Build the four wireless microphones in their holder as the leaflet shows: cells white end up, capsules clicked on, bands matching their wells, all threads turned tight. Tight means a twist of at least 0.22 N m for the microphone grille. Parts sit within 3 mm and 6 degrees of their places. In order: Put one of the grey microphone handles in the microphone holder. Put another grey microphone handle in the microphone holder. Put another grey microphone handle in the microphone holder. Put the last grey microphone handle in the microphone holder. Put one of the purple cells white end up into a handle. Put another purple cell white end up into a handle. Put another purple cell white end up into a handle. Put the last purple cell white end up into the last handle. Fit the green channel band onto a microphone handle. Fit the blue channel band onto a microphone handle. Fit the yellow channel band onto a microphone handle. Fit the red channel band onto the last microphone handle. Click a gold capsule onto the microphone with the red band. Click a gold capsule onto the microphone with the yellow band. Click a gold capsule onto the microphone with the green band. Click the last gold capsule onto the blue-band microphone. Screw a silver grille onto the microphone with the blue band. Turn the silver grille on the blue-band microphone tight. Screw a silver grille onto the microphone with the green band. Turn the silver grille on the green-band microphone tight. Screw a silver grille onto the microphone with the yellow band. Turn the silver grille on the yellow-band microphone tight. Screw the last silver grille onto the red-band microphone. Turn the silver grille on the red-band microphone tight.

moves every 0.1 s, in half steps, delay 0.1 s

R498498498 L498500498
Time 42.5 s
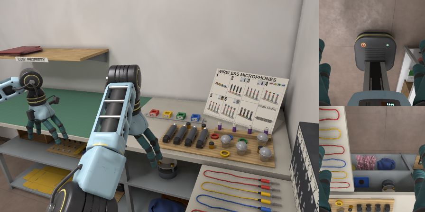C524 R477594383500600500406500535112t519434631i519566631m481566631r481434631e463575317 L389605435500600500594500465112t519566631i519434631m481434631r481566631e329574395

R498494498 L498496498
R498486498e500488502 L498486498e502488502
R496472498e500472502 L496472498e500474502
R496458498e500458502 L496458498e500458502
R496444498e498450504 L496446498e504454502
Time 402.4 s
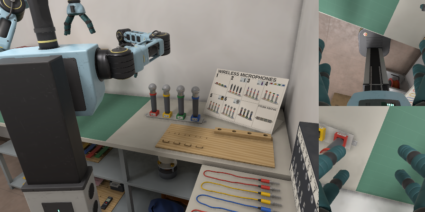C524 R449590574499600500400499501063t519461631i519540631m481540630r481460631e497540513 L396525559500600500600500498112t519566631i519434631m481434631r481566631e351493500

hold
hold
hold
hold
hold
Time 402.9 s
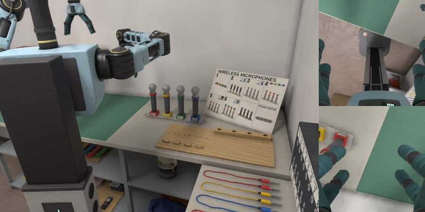C524 R449590574499600500400499501063t519461631i519540631m481540630r481460631e497540513 L396525559500600500600500498112t519566631i519434631m481434631r481566631e351493500

done
